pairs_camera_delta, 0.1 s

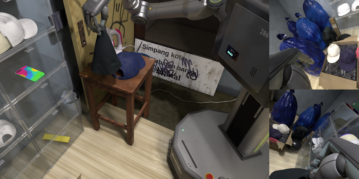R -162 -266 935, -7 70 71, -71 47 -53, 0, tips 18 45 149, 26 59 149, 4 56 148, -15 57 145, -32 60 130. L 118 407 511, -1 72 69, 96 -19 21, 114, tips 18 13 147, 25 -124 148, 5 -125 149, -15 -125 145, -33 -123 122. Camera 1375, 1 -72 -69

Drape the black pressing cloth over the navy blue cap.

R: position x=+48 y=-33 z=+29 rotation rx=-0.2 ry=-5.8 rz=-8.4 thumb thumb_x=+5 thumb_y=+43 thumb_z=-21 index index_x=-4 index_y=-22 index_z=-11 middle middle_x=+1 middle_y=-9 middle_z=-4 ring ring_x=+0 ring_y=+0 ring_z=+0 little little_x=+0 little_y=+0 little_z=+0 | L: position x=+0 y=+0 z=+0 rotation rx=-0.1 ry=+0.0 rz=+0.0
